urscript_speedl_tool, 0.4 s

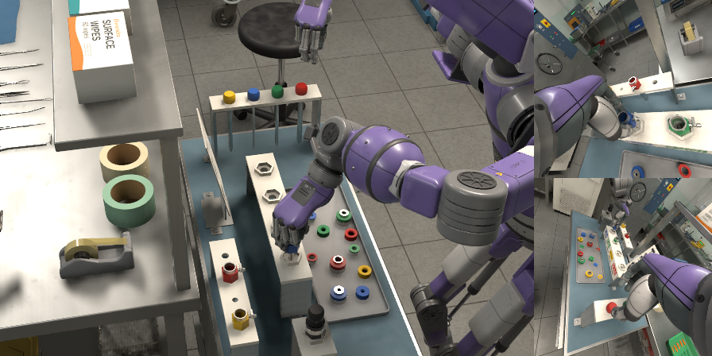R 112 993 1492, 0 100 0, -39 0 -92, 40, tips 15 19 125, 24 74 125, 6 74 125, -10 40 66. L 54 1105 1034, 0 100 0, 75 0 66, 13, tips 15 -27 124, 15 -66 125, 7 -44 66, -10 -41 59. Base. Camera 1268, 0 68 74, 100 -1 0

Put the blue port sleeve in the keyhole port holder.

speedl(in_tool([0.000, 0.000, 0.000, 0.00, 0.00, 0.00]), a=5) # right
rq_move(150) # right
set_thumb([0.000, 0.000, 0.000]) # right
set_index([0.000, 0.000, 0.000]) # right
set_middle([0.000, 0.000, 0.000]) # right
set_ring([0.000, 0.000, 0.000]) # right
speedl(in_tool([0.000, 0.000, 0.064, 0.00, 0.00, 0.00]), a=5) # left
rq_move(255) # left
set_thumb([0.000, 0.000, 0.000]) # left
set_index([0.000, 0.000, 0.000]) # left
set_middle([0.000, 0.000, 0.000]) # left
set_ring([0.000, 0.000, 0.000]) # left
set_base([0.000, 0.000, 0.000])
